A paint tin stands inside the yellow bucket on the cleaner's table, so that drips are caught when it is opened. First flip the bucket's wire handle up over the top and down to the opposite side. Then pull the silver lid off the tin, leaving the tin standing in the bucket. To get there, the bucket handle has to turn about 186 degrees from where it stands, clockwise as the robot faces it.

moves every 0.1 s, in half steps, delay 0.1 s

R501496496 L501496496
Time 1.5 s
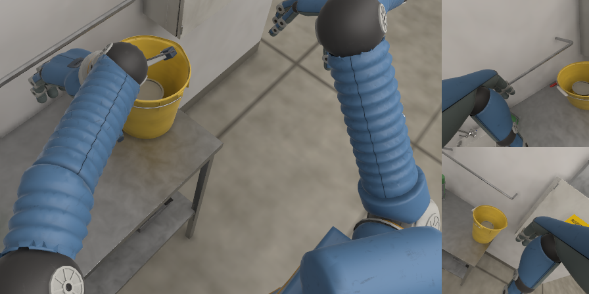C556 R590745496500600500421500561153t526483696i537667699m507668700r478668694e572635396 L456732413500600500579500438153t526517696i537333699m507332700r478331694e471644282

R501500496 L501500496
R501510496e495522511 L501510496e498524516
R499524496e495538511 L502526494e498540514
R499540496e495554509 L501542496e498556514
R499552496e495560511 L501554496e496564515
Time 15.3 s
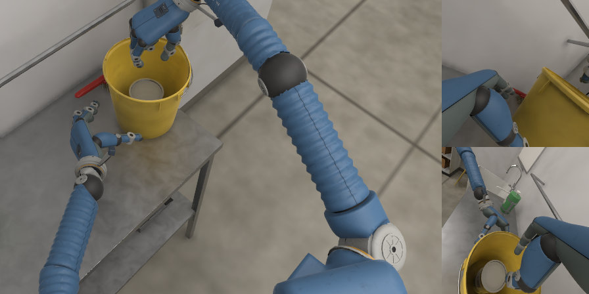C556 R485794511496599511412501453033t526534697i527616700m511570619r481565607e566710432 L459843483551542575583500444153t527517696i537333698m507332700r478331694e455791306

hold
hold
R500496494
Rt500497500i499503500
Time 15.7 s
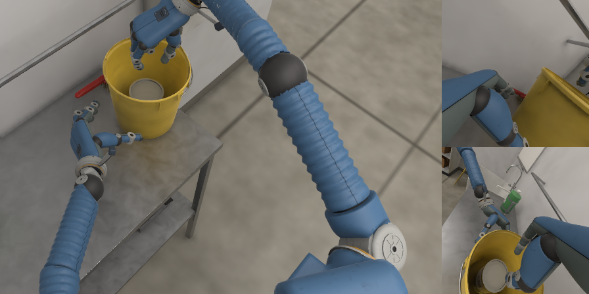C556 R486795511495599511412500453033t526534697i527616700m511570619r481565607e566709431 L459843483551542575583500444153t527517696i537333698m507332700r478331694e455791306

R499516498t500488500i499512500 L506500502
R496540499t500480500i499519500 L512502508
R491574502t500476500i500524500 L518504516
R489600503t500475500i500525500 L523504521
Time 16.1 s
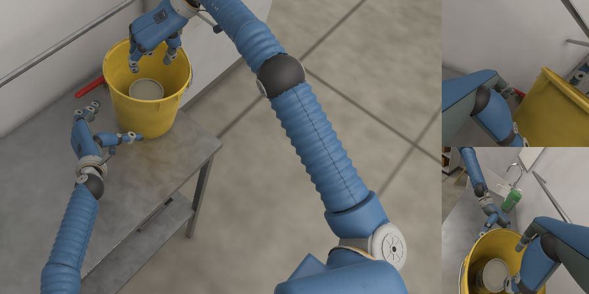C556 R485800512495599511412500453057t526518698i526632700m511570619r481565607e565711432 L460843484551542575583500444153t527517696i537333698m507332700r478331694e456791307

R487616502t500481500i500518500 L524504524
R489622503e489608538 L524504524
R494610500 L523504521
R498594499501500502500 L522504519
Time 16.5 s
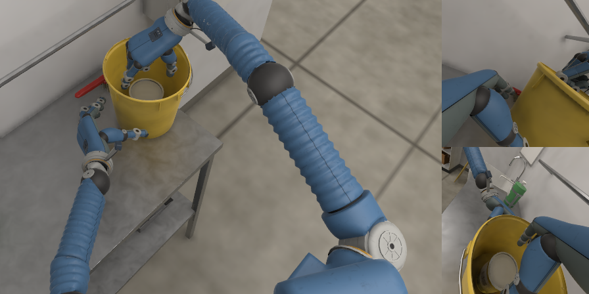C556 R482821513495599510412501453091t526495698i526654700m511570619r481565607e562723435 L464845489551542575582500443153t527517696i537333698m507332700r478331694e461792312

R501572496 L519502514
R502556494 L516500509
R502534492 L512500503
hold
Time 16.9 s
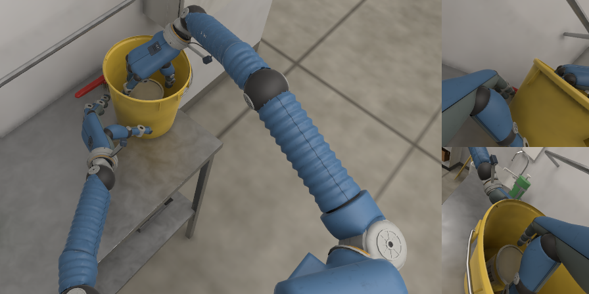C556 R482834514495599510412500453091t526495698i526654700m511570619r481565607e562732438 L467846493551542575583500444153t527517696i537333698m507332700r478331694e465792316

hold
hold
hold
R502496494t500504500i500498500 L504500493
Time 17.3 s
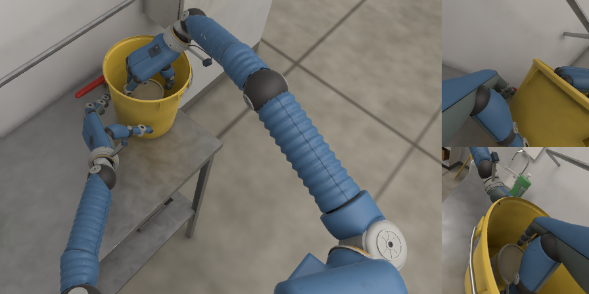C556 R482836513494599510412500453091t526495698i526654700m511570619r481565607e561732438 L467846493551542575583500444153t527517696i537333698m507332700r478331694e466792317

Rt500512500i500490500
Rt500513500i500489500
Rt500513500i500490500
Rt500499500i500489500
Rt501510501i501491501m500500499r500500498
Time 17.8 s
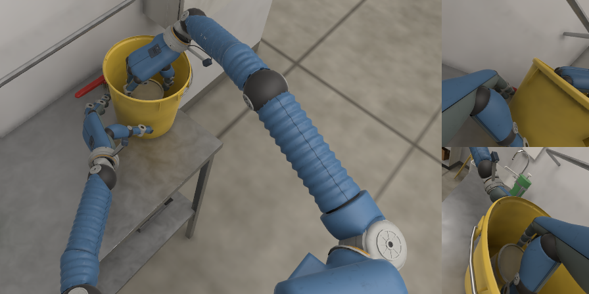C556 R482836514494599511412500453075t526506698i526644700m511570619r481565607e561732438 L467846493551542575583500444153t527517696i537333698m507332700r478331694e466792317

Rt501525500i502479501m500500495r500500495
Rt502540498i503467499m500499495
Ri503466499m500499495r500500495
R502492494t502539497i503464498m500500495r500500495 L505500495
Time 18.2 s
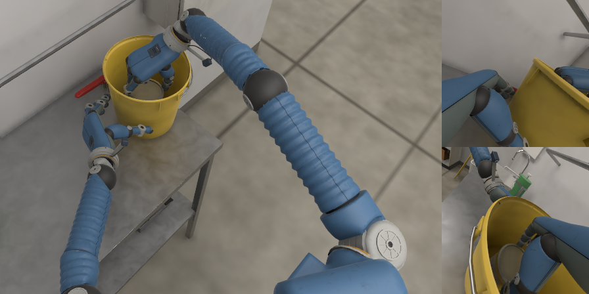C556 R482836514494599511412500453073t526507698i526642700m511570615r481565603e561732438 L467846493551542575583500444153t527517696i537333698m507332700r478331694e466792317

R500488494m500500495r500501495 L507502496
R498484493m500500495r500501496 L511502499
R494482490m500500495r500501496 L513500499
R489480488499500502500m500500495r500501496 L512498501
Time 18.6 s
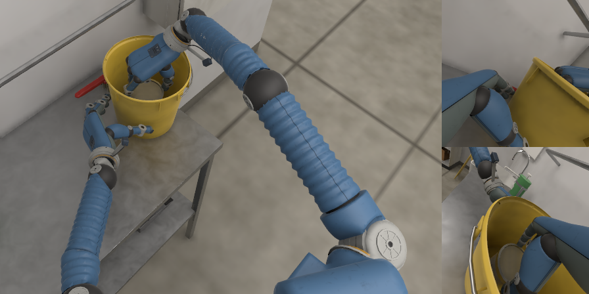C556 R482836514494599510412500453072t527508698i526642700m511570609r481565597e561732438 L467846494551542575583500444153t526517696i537333698m507332700r478331694e466793317

R484480489499500504500m500500495r500501496 L510498501
R486478490498500508500m500501497r500502497 L511498499
R490474491497500510500m500502498r500502498 L511498499498500499500
R494476492494500513500 L511500497
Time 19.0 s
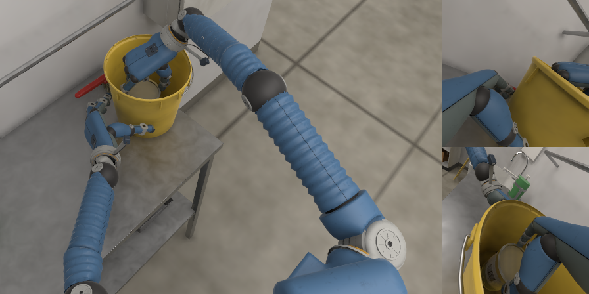C556 R479834513493599509412498453072t527508698i526642700m511570603r481567591e561733438 L468846495551542575583500444153t526518696i537333698m507332700r478331694e468792319

R496476493494500515500
R500482494491500516500 L508502494
R504484495493500517500
R505484495491500516500
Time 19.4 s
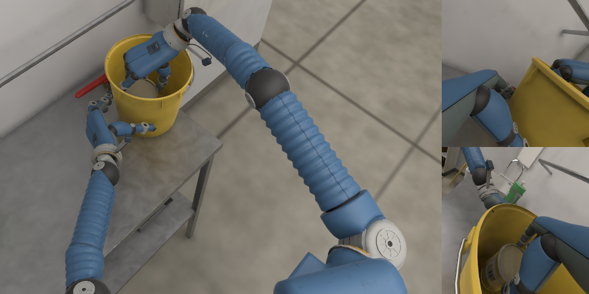C556 R477833512485599506412490453073t527508698i526642700m511572602r481568591e564733440 L469846496551543575583500444153t526518696i537332698m507332700r478331694e469791320

R505484495492502514500
R505486495495502511500 Lt501499500
hold
R504508495499500502500
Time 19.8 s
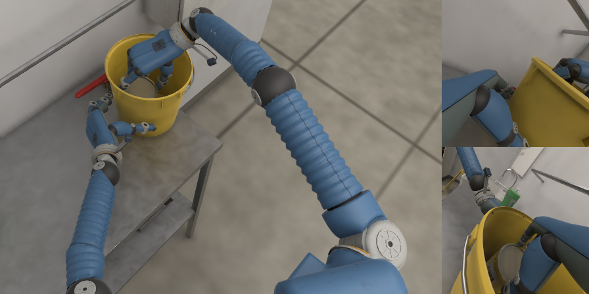C556 R477830512477597501413480454073t527508698i526643700m511572602r481568591e567734443 L469846496551543575583500444153t526517696i537332698m507332700r478331694e469791320

hold
L505500491i500501500
hold
R502494492
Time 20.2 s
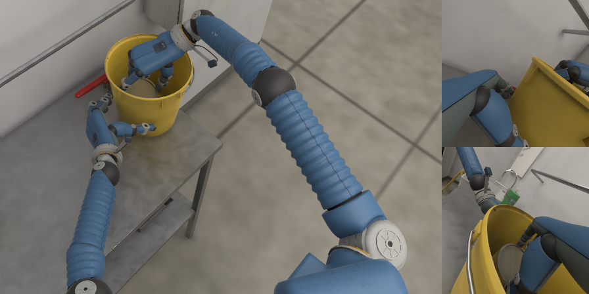C556 R477832512476597501414479454073t527508698i526643700m511572602r481568591e568735444 L469846496551543575583500444153t527518696i537332698m507332700r478331694e469791320

Lt499500500i500502501
Li500504502
Li501502501
R500496492 L507498490
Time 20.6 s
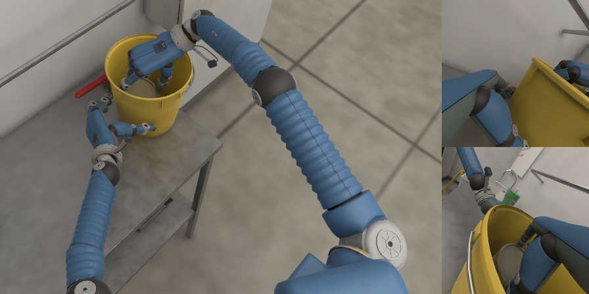C556 R477832512476597501414479454073t527508698i526643700m511572602r481568591e568735443 L469846496551543575583500444153t526518696i537333699m507332700r478331694e469791320

L507496490
hold
Li500501500
hold
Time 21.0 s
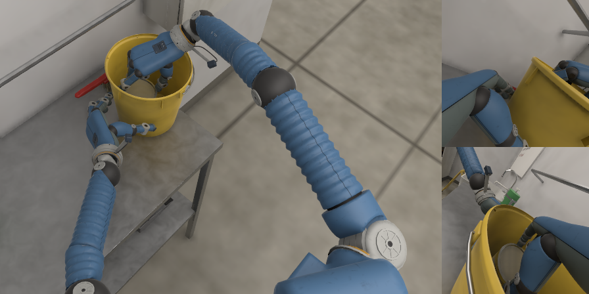C556 R477832512476597501414479454073t527508698i526643700m511572602r481568591e567735443 L469846496551543575583500444153t526518696i537333699m507332700r478331694e468791320

hold
Li500498499
hold
R506486493501500496500 L502496484i500496499
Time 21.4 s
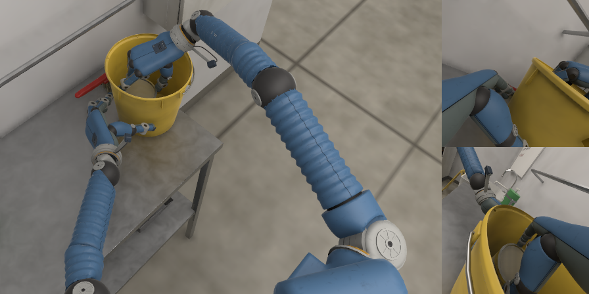C556 R477832512476597501414479454073t527508698i526643700m511572602r481568591e567735443 L469845496551543575583500444153t526518696i537336699m507332700r478331694e468791320

R512470495505500489500 L490486470i501496499
R518448497509500482500 L472474451i501496498
R524424496513502475500 L455462431500500500500i501497499
R524402494513502475500e480466476 L449460417i500499500e432478441
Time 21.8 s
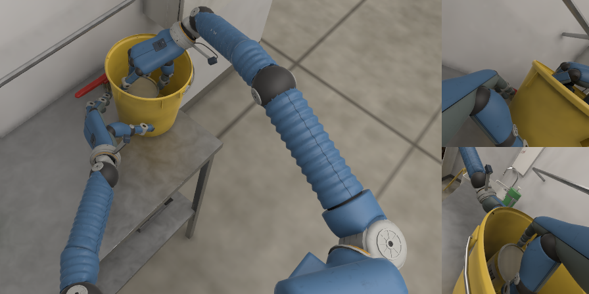C556 R479829513481598503413484454073t527508698i526642700m511572602r481568591e566731441 L467843493550543575583500445153t526518696i537333698m507332700r478331694e464790316

R523384492512504479500e488460476 L448456412e435472436
R520374489508506486500e498458479 L447456414i499502501e438462439
R515368484504510493500e502454478 L449456417e444448440
R512374466501512498500 L447456416e445438439
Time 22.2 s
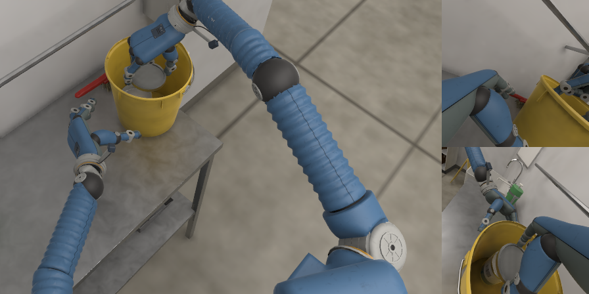C556 R483811512493599511411499455073t527508698i526643700m511572602r481568591e564716434 L457835479549543576584501446153t526518696i537333699m507332700r478331694e450788301

R508388436498514499500 L447456414e449436440
R505416404499516498500 L446452412501504498500e452436441
R499448379501516498500 L444454411
R496474368501516498500 L444454413
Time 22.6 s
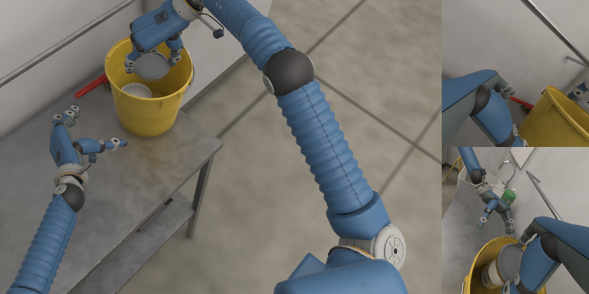C556 R485792504494599511407499463073t527508698i526643700m511572602r481568591e566696422 L447827464549542576584500446153t526518696i537333698m507332700r478331694e439780286

R495490363499514498500 L446456418
R499498366499516498500 L454460429
R499506366497516497500 L463466442
R496524374499514498500e482470416 L475476457
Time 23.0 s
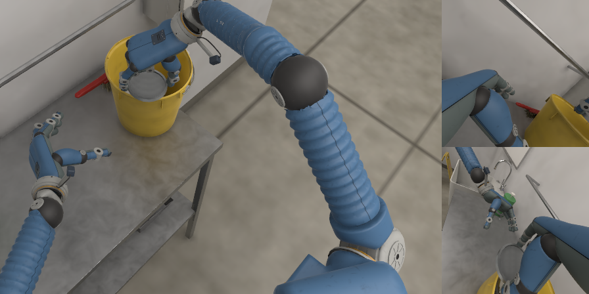C556 R485789481496599513404499473073t527508698i526643700m511572602r481568591e566679400 L438819450550542576584500445153t526518696i537333698m507332700r478331694e432771273

R496554389497512497500 L486486475
R496586418499510498500
R500612450496508499500
R501624475
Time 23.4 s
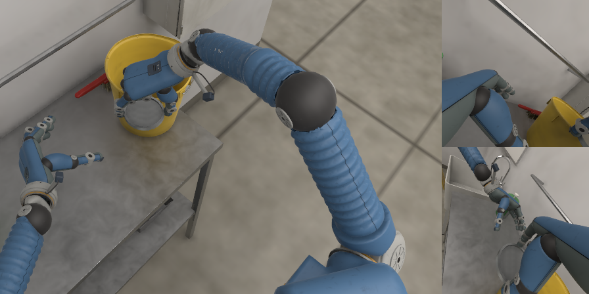C556 R484797461498599513401500483073t527508698i526643700m511572602r481568591e564673385 L434816444551542575583500444153t526518696i537333698m507332700r478331694e431766268

R503628488496504501500e473556571
R506630493e475562580
R505628495e476568583
R503628497e474574584
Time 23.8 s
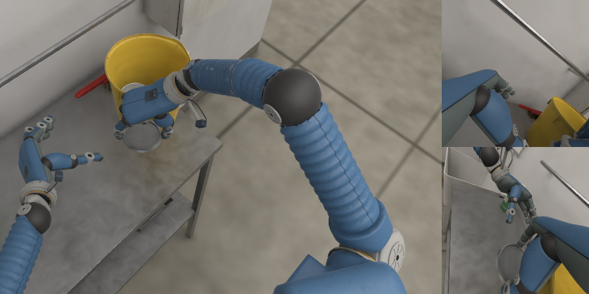C556 R484820458499599512401501486073t527508698i526643700m511572602r481568591e561679393 L434816445551542575583500444153t526518696i537333698m507332700r478331694e431765269

R503628497e475582582
R502626499e474586578
R502618499e474586570
R502600501e477580560 L503498497
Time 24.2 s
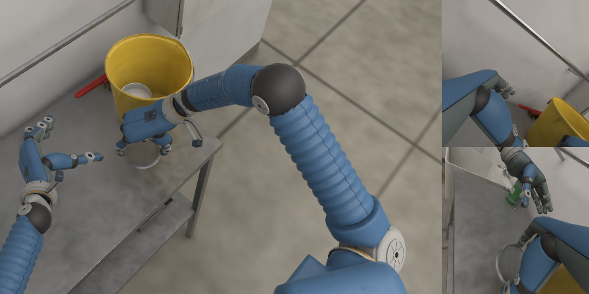C556 R484844457499599511401501486073t527508698i526643700m511572602r481568591e557691406 L434816445550542575583500444153t526518696i537333698m507332700r478331694e431765268

R502578501503500503500e481570546
R502560499e482558534
R502546499e484550527
R501532498
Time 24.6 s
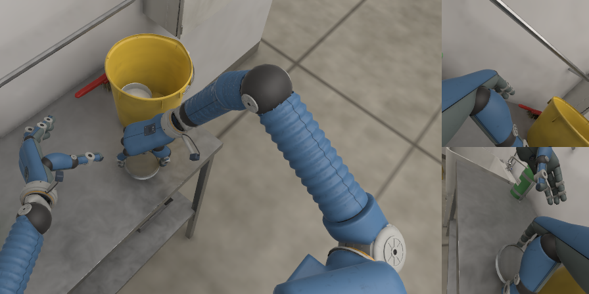C556 R484860457499599512401501486073t527508698i526643700m511572602r481568591e554701414 L434816445550542575583500444153t526518696i537333698m507332700r478331694e431765268

R500516500
R501504498
hold
hold
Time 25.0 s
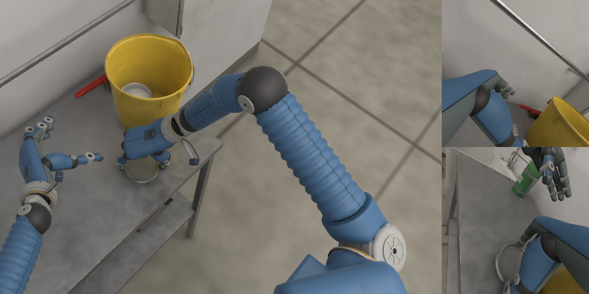C556 R484865458498599512401500486073t527508698i526643700m511572602r481568591e553705416 L434816445551542575583500444153t526518696i537333698m507332700r478331694e431765268

hold
hold
hold
R502498499 L502498499
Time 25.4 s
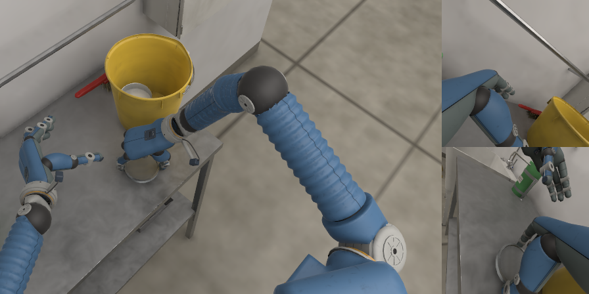C556 R484865457498599512401500486073t527508698i526643700m511572602r481568591e553705416 L434816445551542575583500444153t526518696i537333698m507332700r478331694e431765268

Rt500538497m500501499r500501499
hold
hold
hold
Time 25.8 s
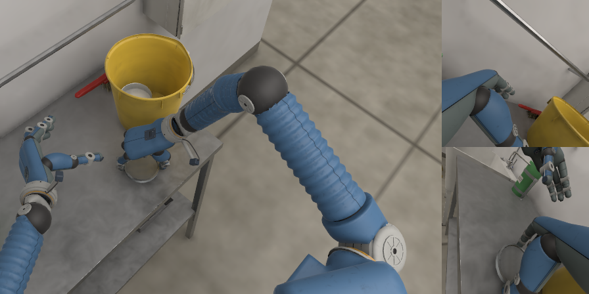C556 R484865458498599512401500486073t525508698i526643700m511572601r481569590e553705416 L434816445551542575583500444153t526518696i537333698m507332700r478331694e431765268

R501494498t501525499i502476500
R501490498t500506500i500494500
R501476498t500499500i500501500
R503458497t500498500i500502500
